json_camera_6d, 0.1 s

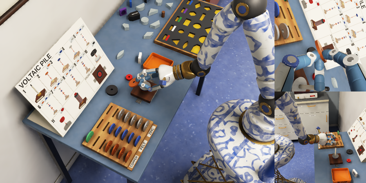R 11 -41 1274, -92 21 34, -14 -97 20, 1, tips 0 -7 146, 9 7 146, -6 2 145. Base. Camera 1171, 0 -57 -82
{"arm": {"position": [0.011, -0.041, 1.274], "rotation": [-0.375, -0.137, -0.917, -0.142, -0.969, 0.203], "gripper": 0.001, "thumb": [0.000, -0.007, 0.146], "index": [0.009, 0.007, 0.146], "middle": [-0.006, 0.002, 0.145]}, "base": [0.000, 0.000, 0.000]}

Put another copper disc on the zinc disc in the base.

{"arm": {"position": [0.045, -0.066, 1.291], "rotation": [-0.188, -0.119, -0.975, -0.109, -0.984, 0.141], "gripper": 0.002, "thumb": [0.000, 0.005, 0.139], "index": [-0.009, -0.005, 0.134], "middle": [0.011, -0.005, 0.134]}, "base": [0.000, 0.000, 0.000]}
